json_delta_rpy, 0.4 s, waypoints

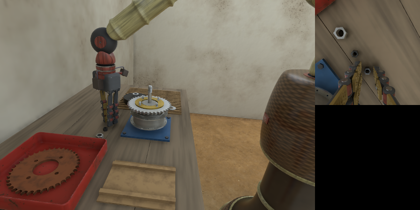R 791 213 26, -1 0 -100, 94 -35 -1, 24. Camera 465 744 356, 23 -89 -40, -96 -28 6

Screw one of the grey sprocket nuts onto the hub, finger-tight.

{"arm": {"position": {"x": 0.5, "y": 0.1, "z": -1.3}, "rotation": {"roll": 0.2, "pitch": 0.0, "yaw": -0.2}}}
